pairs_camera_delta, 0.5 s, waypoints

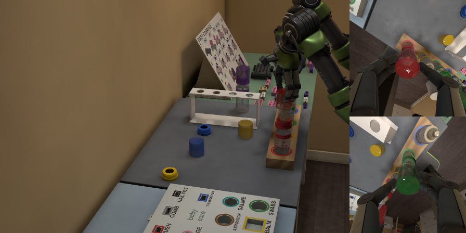R 377 -154 1600, 10 94 33, 92 -21 33, 41, tips 0 -29 146, 12 29 146, -12 29 146. L 325 -68 1434, 4 89 45, -23 -43 87, 41, tips 0 29 145, 12 -29 147, -12 -29 146. Base. Camera 831, -5 -89 -45

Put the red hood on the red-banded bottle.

R: position x=+3 y=+21 z=+16 rotation rx=-0.1 ry=+0.0 rz=+0.2 grip=-15 thumb thumb_x=+0 thumb_y=+10 thumb_z=-2 index index_x=+0 index_y=-8 index_z=-2 middle middle_x=+0 middle_y=-7 middle_z=-2 | L: position x=+4 y=+16 z=+13 rotation rx=-0.2 ry=+0.3 rz=+0.1 grip=-14 thumb thumb_x=+0 thumb_y=-9 thumb_z=-2 index index_x=+0 index_y=+9 index_z=-2 middle middle_x=+0 middle_y=+8 middle_z=-2 | base forward=+0 left=+1 turn_left=+0.0
